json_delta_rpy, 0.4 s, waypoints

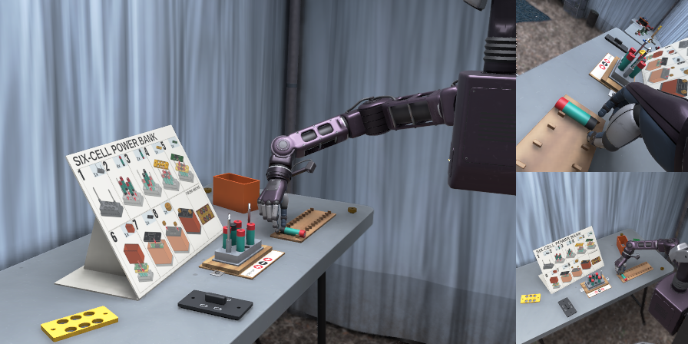R 515 -118 27, -17 2 -99, 12 99 0, 16, tips 12 19 104, 13 59 105, 6 37 62, -8 33 56, -18 33 50. Base. Camera 98 1244 505, 32 -92 -23, -94 -34 3

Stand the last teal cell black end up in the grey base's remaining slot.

{"arm": {"position": {"x": -10.4, "y": 1.0, "z": -6.7}, "thumb": {"thumb_x": 0.0, "thumb_y": 0.2, "thumb_z": -0.3}, "index": {"index_x": 0.0, "index_y": 0.1, "index_z": 0.0}, "middle": {"middle_x": 0.0, "middle_y": 0.0, "middle_z": 0.1}, "ring": {"ring_x": 0.0, "ring_y": 0.0, "ring_z": 0.1}, "little": {"little_x": 1.0, "little_y": -0.2, "little_z": 0.2}}, "base": {"forward": 0.1, "left": 0.0, "turn_left": 0.0}}
